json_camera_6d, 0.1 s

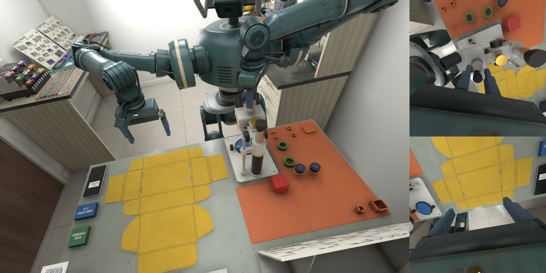R -178 -4 618, 14 67 73, -98 21 0, 110. L 154 -116 631, 14 69 71, -42 69 -58, 28. Base. Camera 667, -14 -67 -73
{"right": {"position": [-0.178, -0.004, 0.618], "rotation": [0.151, 0.709, -0.689, -0.979, 0.205, -0.004], "gripper": 0.110}, "left": {"position": [0.154, -0.116, 0.631], "rotation": [0.894, 0.219, -0.391, -0.424, 0.694, -0.581], "gripper": 0.028}, "base": [0.000, 0.000, 0.000]}

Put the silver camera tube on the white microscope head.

{"right": {"position": [-0.178, -0.004, 0.618], "rotation": [0.151, 0.709, -0.689, -0.979, 0.205, -0.004], "gripper": 0.110}, "left": {"position": [0.155, -0.112, 0.636], "rotation": [0.894, 0.219, -0.391, -0.425, 0.695, -0.581], "gripper": 0.001}, "base": [0.000, 0.000, 0.000]}
